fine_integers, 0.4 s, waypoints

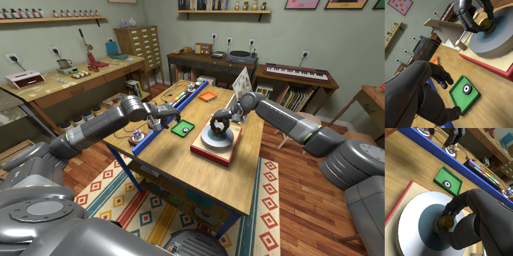R 542 68 132, 0 0 -100, 28 96 0, 26, tips 14 27 124, 24 68 125, 7 69 126, -10 42 56, -22 42 51. L 476 291 164, 31 5 -95, -83 50 -25, 44, tips 15 -17 124, 23 -77 125, 6 -76 125, -10 -40 66, -21 -39 60. Base. Camera 58 31 578, 69 25 -68, 34 -94 0
54248,6753,13185,4414,31056,-26,2646,1449,2718,12428,2413,6820,12534,653,6908,12569,-976,4238,5640,-2192,4154,5143,47642,29126,16352,-14302,24538,-1689,4403,1536,-1733,12413,2350,-7655,12520,583,-7618,12533,-997,-4007,6620,-2144,-3907,5957,0,0,0

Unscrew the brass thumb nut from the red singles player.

54174,6934,13182,14543,27899,0,3035,1525,2461,12427,2315,7021,12537,648,6982,12555,-988,4170,5651,-2126,4069,5218,47699,29176,16310,-14310,24542,-1685,4435,1535,-1652,12427,2359,-7616,12529,580,-7635,12538,-1000,-4008,6632,-2110,-3884,5976,-4,3,-1
